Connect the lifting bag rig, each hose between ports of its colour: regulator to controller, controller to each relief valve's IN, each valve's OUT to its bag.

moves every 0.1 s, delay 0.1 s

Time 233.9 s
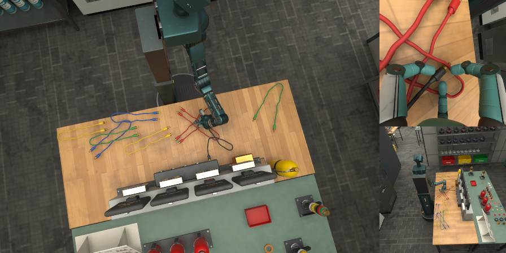C582 R521868320472581551555471578034t500475636i522513636m478513636e518814363

Rt500499502
hold
hold
Rt500506500i495497500m504498501
R499504505t500511500i490494500m509495501
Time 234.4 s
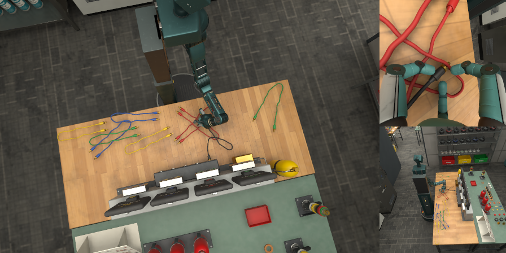C582 R521868321471581551555471578034t500474637i522513636m479512636e518814364

Rt500502499i498499499m502499499
R499505504t500503498i496498497m505497497
R498505503t500505497i494497495m508495495
R498505503t500506498i493496496m508495496
Rt500498502i499499502m498501502
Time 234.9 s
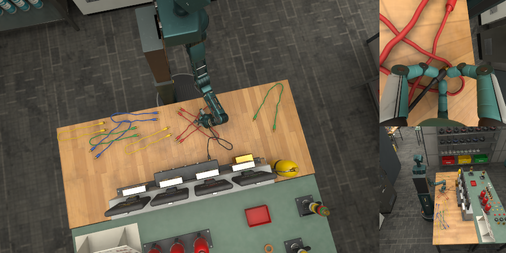C582 R521869321472581552555470578019t500482635i514508633m483510635e518814364

R498504503t500499501i503502503m500500501
R499500501t500502499i500500501m503498499
R500497499t500505498i496498497m507496497
R501497497i494496496m508496496
R503497494t500505498
